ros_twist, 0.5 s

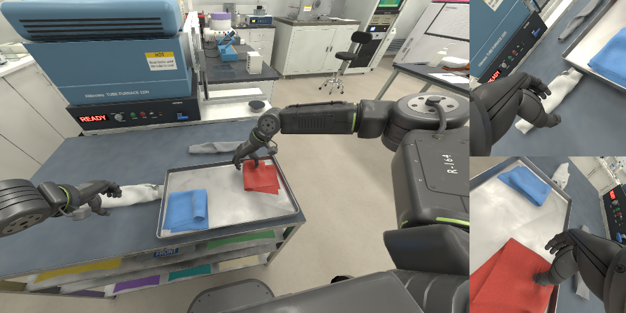R 497 -134 57, -5 -19 -98, 24 95 -20, 51, tips 13 8 105, 18 71 106, 3 71 105, -11 71 102, -23 74 92. L 407 288 92, 0 0 -100, -99 17 0, 41, tips 12 -12 104, 17 -66 105, 3 -66 105, -11 -66 102, -23 -69 92. Base. Camera 131 -14 506, 68 -13 -72, -19 -98 0

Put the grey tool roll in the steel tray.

right_twist: {linear: {x: 0.048, y: -0.006, z: 0.041}, angular: {x: 0.09, y: -0.05, z: -0.50}}
right_gripper: {position: 0.057}
right_thumb: {thumb_x: 0.000, thumb_y: -0.004, thumb_z: 0.000}
right_index: {index_x: 0.000, index_y: 0.003, index_z: 0.000}
right_middle: {middle_x: 0.000, middle_y: 0.004, middle_z: 0.000}
right_ring: {ring_x: 0.000, ring_y: 0.004, ring_z: 0.000}
right_little: {little_x: 0.000, little_y: 0.004, little_z: -0.002}
left_twist: {linear: {x: 0.096, y: -0.077, z: 0.001}, angular: {x: 0.00, y: -0.01, z: 0.03}}
left_gripper: {position: 0.049}
left_thumb: {thumb_x: 0.000, thumb_y: 0.004, thumb_z: 0.000}
left_index: {index_x: 0.000, index_y: -0.006, index_z: 0.000}
left_middle: {middle_x: 0.000, middle_y: -0.006, middle_z: 0.000}
left_ring: {ring_x: 0.000, ring_y: -0.006, ring_z: 0.000}
left_little: {little_x: 0.000, little_y: -0.005, little_z: 0.000}
cmd_vel: {linear: {x: 0.000, y: 0.000}, angular: {z: 0.000}}
